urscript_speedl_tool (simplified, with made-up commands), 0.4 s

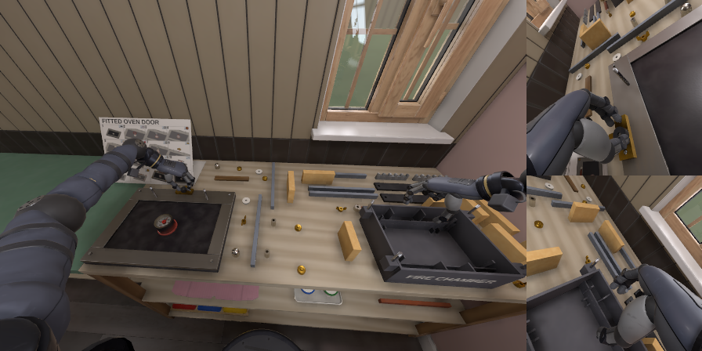R 462 413 313, 0 100 0, -45 0 89, 63, tips 15 8 124, 23 86 126, 6 86 125, -10 40 66, -21 39 60. L -340 534 519, 1 100 1, -99 1 -14, 23, tips 21 -30 123, 24 -68 125, 6 -68 125, -10 -41 61, -22 -40 55. Base. Head 8 42. Camera 599, 0 67 74, 100 0 0

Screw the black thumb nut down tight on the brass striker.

right: speedl(in_tool([0.000, 0.000, 0.000, 0.00, 0.00, 0.00]), a=5)
right: rq_move(87)
right: set_thumb([0.000, 0.000, 0.000])
right: set_index([0.000, 0.000, 0.000])
right: set_middle([0.000, 0.000, 0.000])
right: set_ring([0.000, 0.000, 0.000])
right: set_little([0.000, 0.000, 0.000])
left: speedl(in_tool([0.000, 0.002, 0.001, -0.01, 0.00, -0.12]), a=5)
left: rq_move(163)
left: set_thumb([-0.004, -0.005, 0.000])
left: set_index([0.000, 0.000, 0.000])
left: set_middle([0.000, 0.000, 0.000])
left: set_ring([0.000, -0.001, 0.007])
left: set_little([0.000, 0.001, 0.006])
set_base([0.000, 0.000, 0.000])
set_head([0.00, 0.00])
